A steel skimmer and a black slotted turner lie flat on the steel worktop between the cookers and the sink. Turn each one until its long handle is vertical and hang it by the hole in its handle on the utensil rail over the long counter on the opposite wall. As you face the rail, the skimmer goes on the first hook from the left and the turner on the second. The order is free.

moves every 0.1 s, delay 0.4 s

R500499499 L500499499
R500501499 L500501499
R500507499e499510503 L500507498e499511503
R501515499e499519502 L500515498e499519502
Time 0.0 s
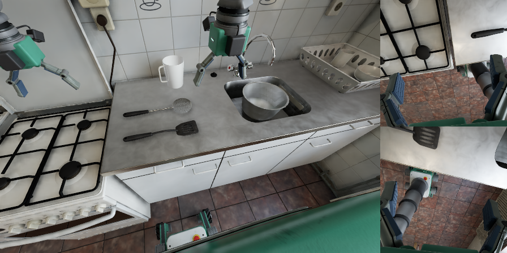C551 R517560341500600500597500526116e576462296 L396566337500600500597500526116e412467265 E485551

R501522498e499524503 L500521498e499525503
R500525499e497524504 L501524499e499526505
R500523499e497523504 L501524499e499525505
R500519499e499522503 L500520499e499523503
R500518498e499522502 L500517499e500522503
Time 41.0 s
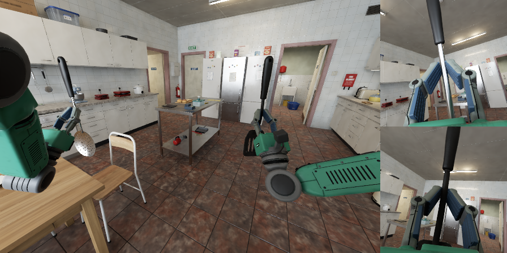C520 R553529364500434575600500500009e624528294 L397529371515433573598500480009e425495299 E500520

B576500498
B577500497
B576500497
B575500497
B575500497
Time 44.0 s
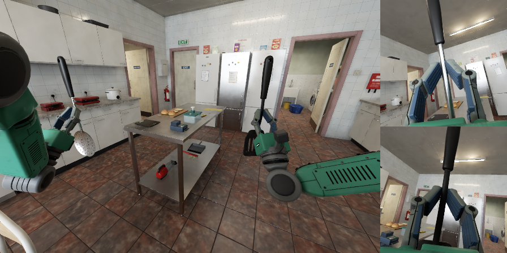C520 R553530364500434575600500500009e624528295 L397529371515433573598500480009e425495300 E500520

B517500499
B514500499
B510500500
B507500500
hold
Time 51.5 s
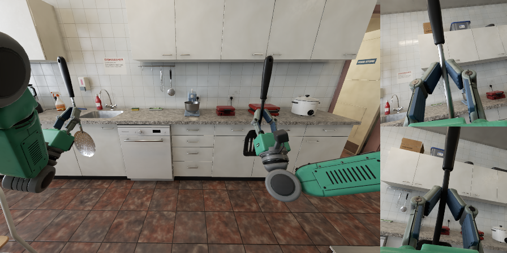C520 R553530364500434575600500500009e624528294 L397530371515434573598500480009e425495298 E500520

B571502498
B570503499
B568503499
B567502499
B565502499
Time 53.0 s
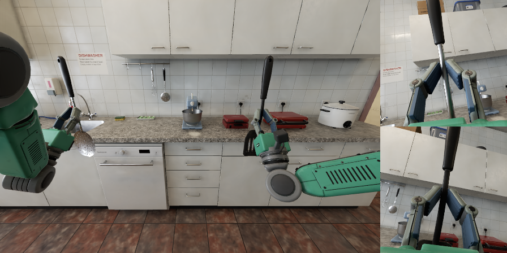C520 R553529364500434575600500500009e624528294 L397529371515433573598500480009e425495298 E500520

B534501500
B531501500
B527501499
B524501499
B520501500
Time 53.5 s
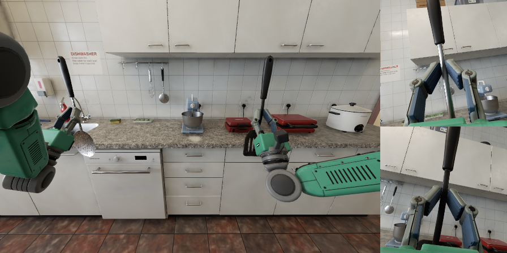C520 R553529364500434575600500500009e624528296 L397530371515433573598499480009e425495300 E500520

B516501500
B512500500
B509500500
B505500500
B502501500
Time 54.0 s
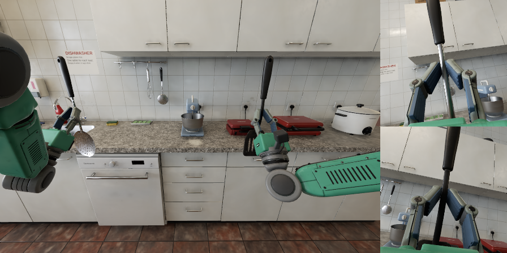C520 R553529364500434575600500500009e624528295 L397529371515433573598500480009e425495299 E500520

B503504500
B507508500
B511513500
B515518500
B519523499
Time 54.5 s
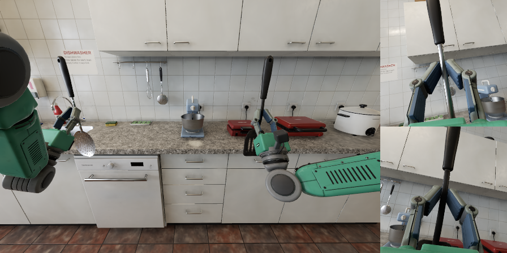C520 R553530364500434575600500500009e624528294 L397529371515433573598500480009e425495298 E500520

B523528499
B527532500
B530535500
B533538500
B536542500
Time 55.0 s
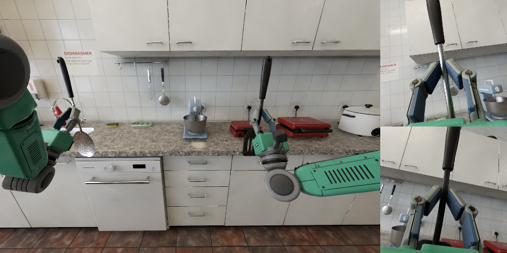C520 R552530364500434575600500500009e622528295 L396529371515433573598500480009e423496299 E500520

B538545500
B541548500
B543551500
B544552500
B545554500
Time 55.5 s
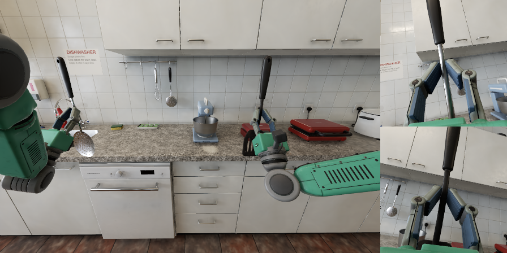C520 R553529364500434575600500500009e623528295 L396529371515433573598500480009e423495299 E500520

B546554500
B547556499
B547555499
B547556500
B547555500
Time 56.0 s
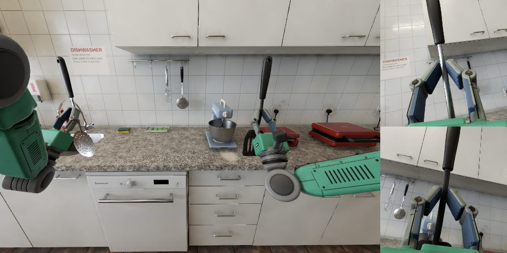C520 R553529364500434575600500500009e623528294 L396530371514434573598499480009e424495298 E500520

B545553500
B544552500
B543550500
B541548500
B538545500
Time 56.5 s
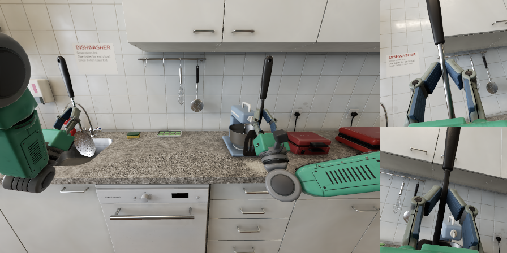C520 R553530364500434575600500500009e624528294 L397529371515434573598500480009e425495298 E500520

B535542500
B532538500
B529534500
B526530500
B523527500
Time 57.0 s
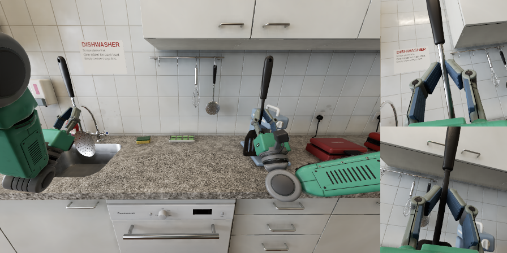C520 R554530364500434575600500500009e625528294 L397530371515434573598499480009e425495298 E500520

B519522500
B515517500
B511513500
B506508500
hold
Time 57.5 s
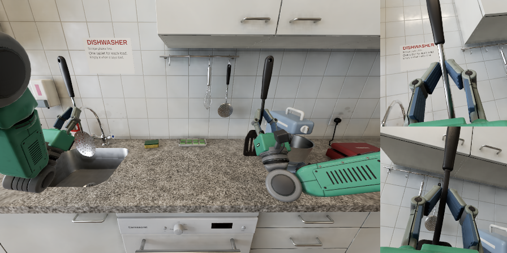C520 R554529364500434575600500500009e625528294 L397530371514433573598499480009e426495298 E500520

hold
hold
hold
hold
hold
